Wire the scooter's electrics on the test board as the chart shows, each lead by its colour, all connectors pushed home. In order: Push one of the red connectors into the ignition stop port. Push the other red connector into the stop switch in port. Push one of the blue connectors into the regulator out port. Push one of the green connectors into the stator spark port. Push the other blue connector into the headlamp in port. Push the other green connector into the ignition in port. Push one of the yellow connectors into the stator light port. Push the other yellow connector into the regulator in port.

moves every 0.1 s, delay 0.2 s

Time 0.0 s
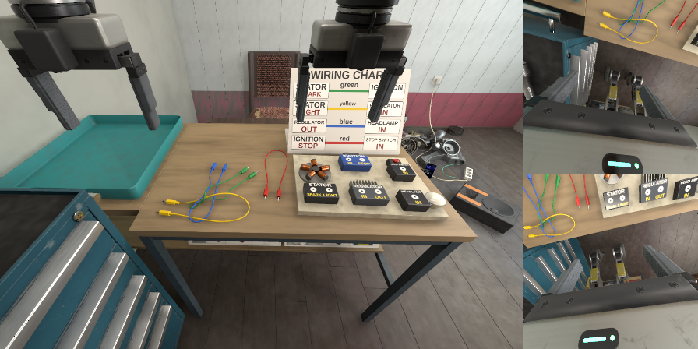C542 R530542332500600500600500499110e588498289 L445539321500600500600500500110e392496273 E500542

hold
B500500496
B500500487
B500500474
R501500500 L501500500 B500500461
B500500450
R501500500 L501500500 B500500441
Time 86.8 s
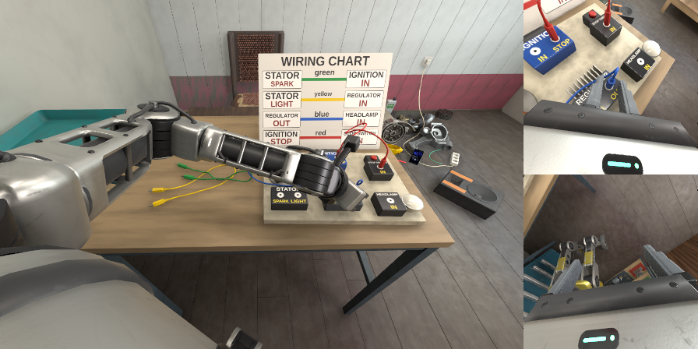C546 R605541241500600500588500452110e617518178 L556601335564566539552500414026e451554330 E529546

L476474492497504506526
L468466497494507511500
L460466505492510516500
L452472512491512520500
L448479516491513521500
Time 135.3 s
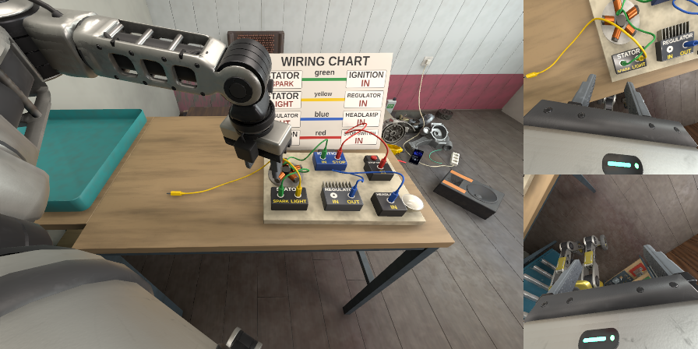C546 R605541241500600500588500452110e617518178 L498579332510598518586500449052e422518327 E529546

L458499508486519512500e487500492
L458501509488518514500
L459503509489518515500
L460508509489519516500
L461513509490519517500
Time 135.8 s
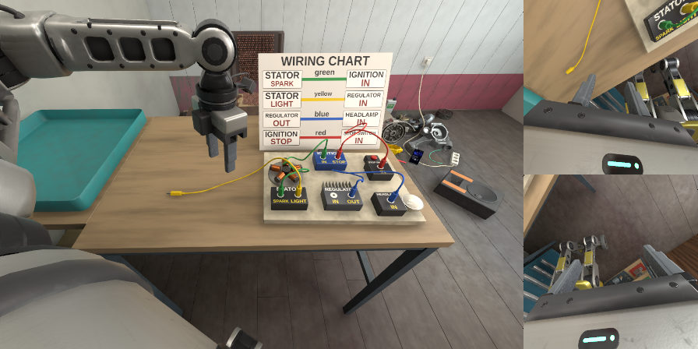C546 R605541241500600500588500452110e617518178 L475578336489599491563500422052e412520322 E529546

L463518509492519517500
L466522509494519517500
L467525510495518518500
L468526510495518518500e511505507
L469528510497518517500e512506507
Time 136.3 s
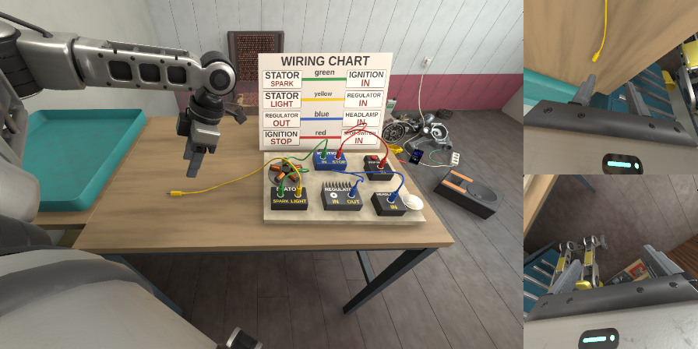C546 R605540241500600500588500452110e617518178 L455587341455588485532500405052e413523323 E529546

L472531510499517516500
L478531508499514513500
L485527506499509509500
L492519503500505505500
L497510501501502502500
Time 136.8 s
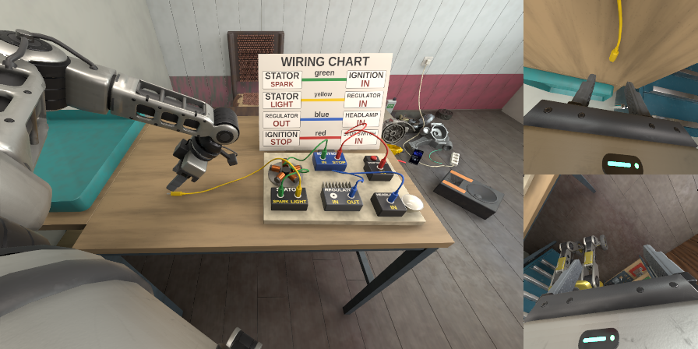C546 R605541241500600500588500452110e617518178 L440604346429571498503500400052e419528327 E529546

hold
hold
L501500500
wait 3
L500507499499500500473
L500515498
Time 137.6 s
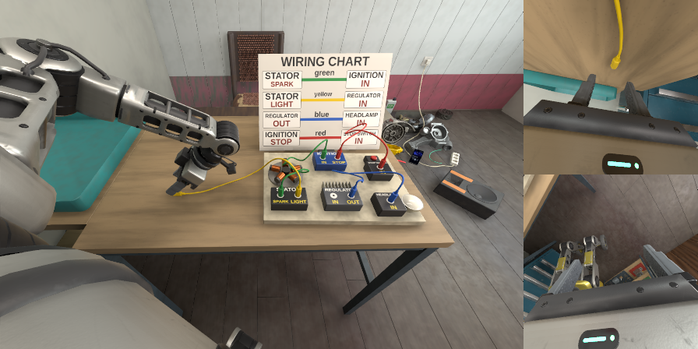C546 R605541241500600500588500452110e617518178 L439608346427568501500501400052e421531328 E529546

L500519498
L500520499
L500515500
L500508500
L500503500
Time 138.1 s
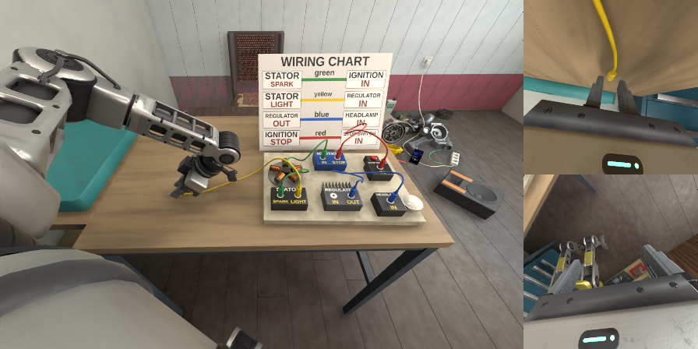C546 R605541241500600500588500452110e617518178 L439615345427568500500500400025e424534329 E529546

hold
hold
L500501500500500500475
hold
hold
hold
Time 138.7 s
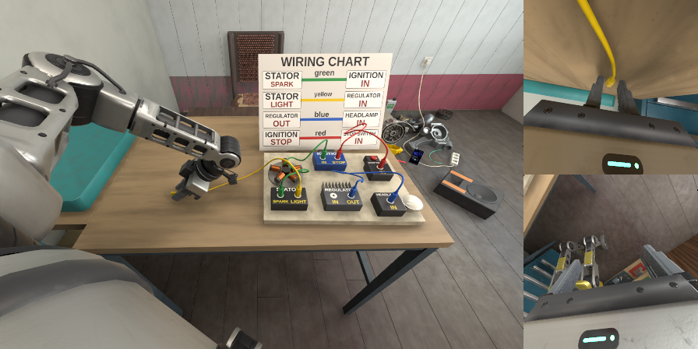C546 R605541241500600500588500452110e617518178 L439617346427568500500500400021e425535329 E529546

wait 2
L503487499500498497500
L508471499500496494500e488483496
L516458498500493491500e487478494
L524453496501490489500e488479494
L533454494502487486500
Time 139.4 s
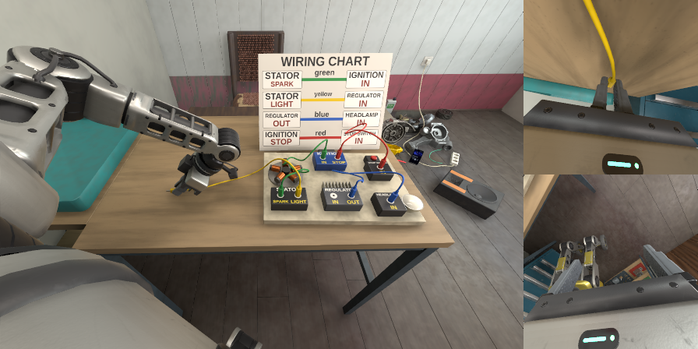C546 R605541241500600500588500452110e617519178 L441611345430571498503500400012e422532328 E529546

L540456493502485484500
L543458493503485483500
L544460494504485483500
L545461494505485483500
L547462494507485483500e507482500
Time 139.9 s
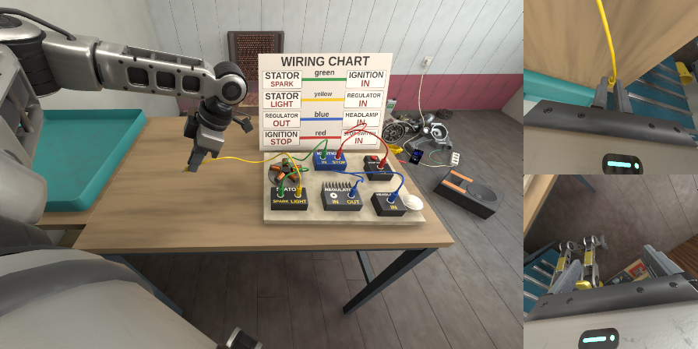C546 R605541241500600500588500452110e617518178 L460586342454588488526500404012e418522326 E529546

L550469494508484483500
L552477494509483483500
L554488494511483483500
L555495494512483483500
L555500494513483484500
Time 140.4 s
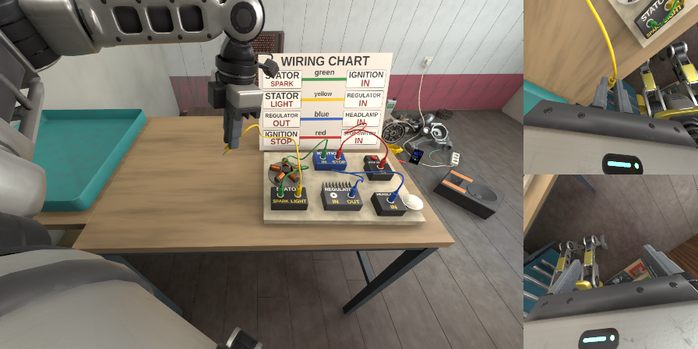C546 R605541241500600500588500452110e617518178 L486568339488599492554500416012e423515326 E529546

L555502495514483485500e526491506
L554503495516483486500
L552505496517483487500
L549513497517484488500
L546522498518484489500
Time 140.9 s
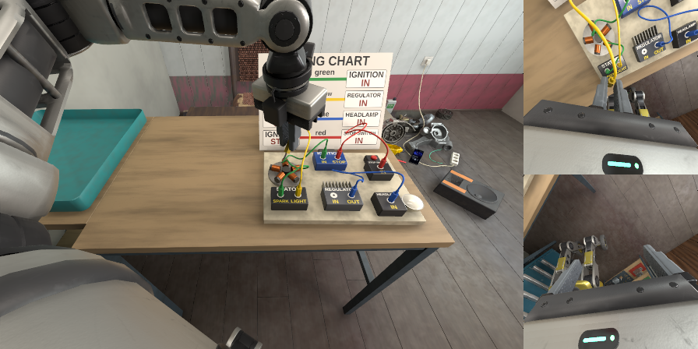C546 R605541241500600500588500452110e617518178 L516567336514597519578501438012e436511330 E529546

L542531499519483491500
L537536500518483492500
L528540500515487494500e552520495
L517541500512491496500
L508536500508495498500
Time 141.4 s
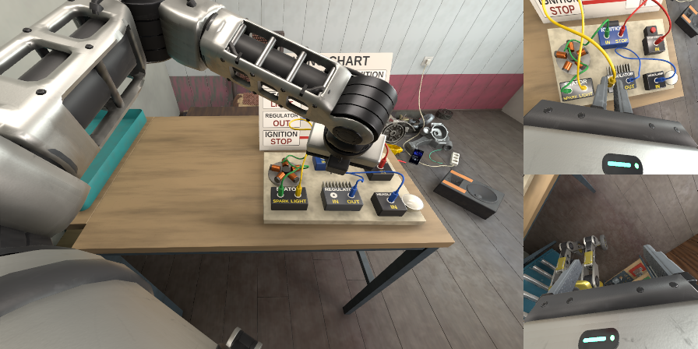C546 R605541241500600500588500452110e617518178 L540580334519582554594500466012e465514331 E529546

L502529501504498499500
L500517501502499499500
L500508500
hold
hold
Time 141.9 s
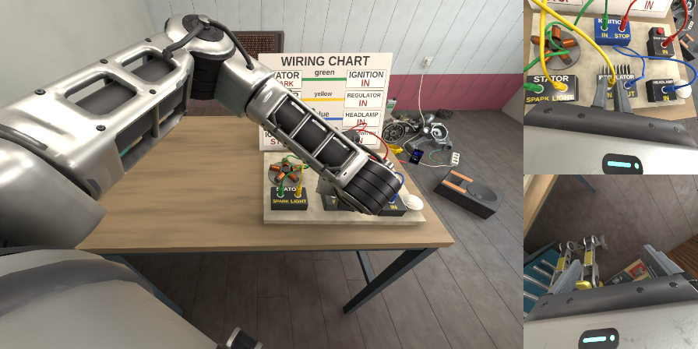C546 R605541241500600500588500452110e617518178 L545596334517573566597500475012e478525329 E529546

hold
hold
hold
hold
hold
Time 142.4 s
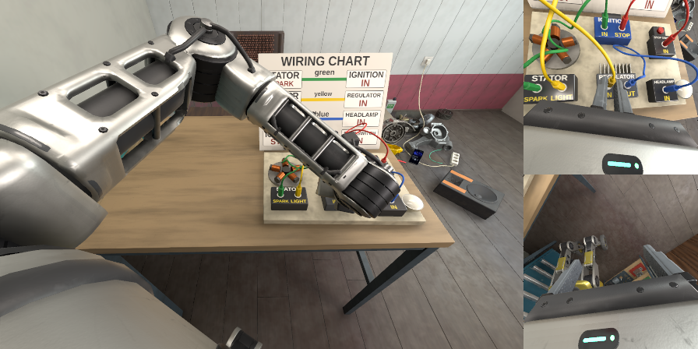C546 R605541241500600500588500452110e617518178 L545597334517573566597500476012e478525329 E529546

hold
hold
hold
hold
hold
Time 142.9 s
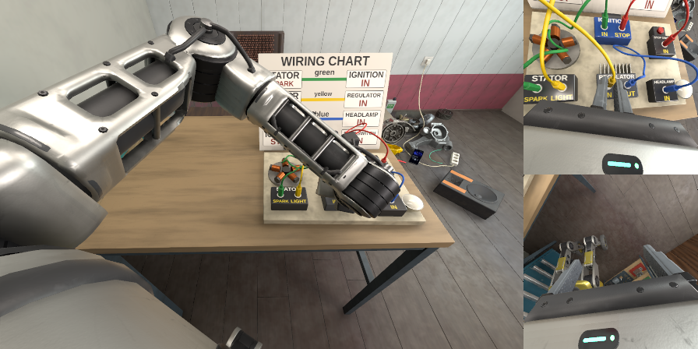C546 R605541241500600500588500452110e617518178 L545597334517573566597500475012e478525329 E529546

hold
hold
hold
hold
L500502501
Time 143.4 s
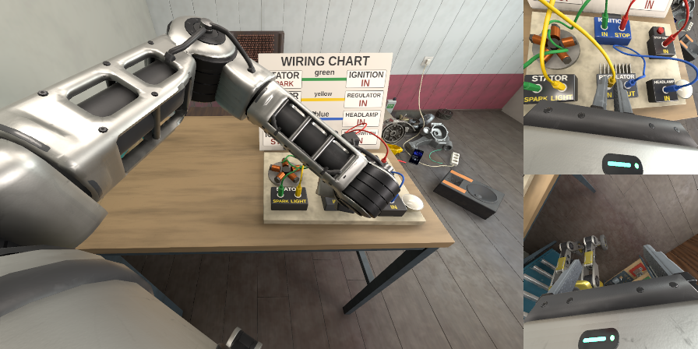C546 R605541241500600500588500452110e617518178 L545597334517573566597500476012e478525329 E529546

L500503501500500501500
L500505501
L500506500
L500507500
L500508500
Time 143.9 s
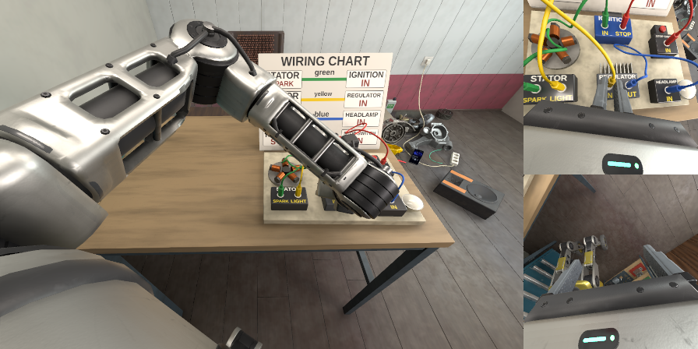C546 R605541241500600500588500452110e617518178 L545599335516573566597501476012e479526329 E529546

L500510500e503502499
L500511500
L500512500
L500514500
L500512500
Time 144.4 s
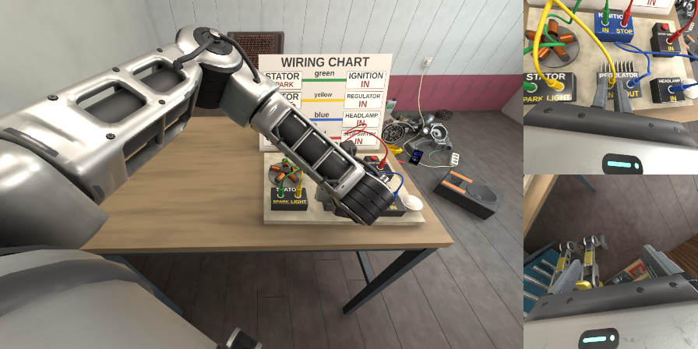C546 R605541241500600500588500452110e617519178 L545601335516572567597501476012e480528329 E529546

hold
hold
L500506500
L500502500
L500500500
L500498500
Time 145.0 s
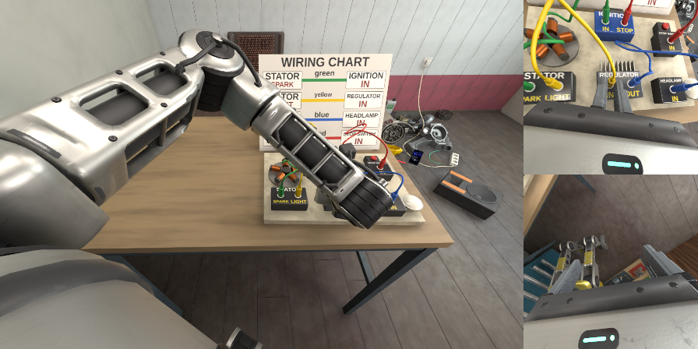C546 R605541241500600500588500452110e617519178 L545602335516572568597501476012e481529329 E529546

hold
hold
hold
hold
L500498500500500500514
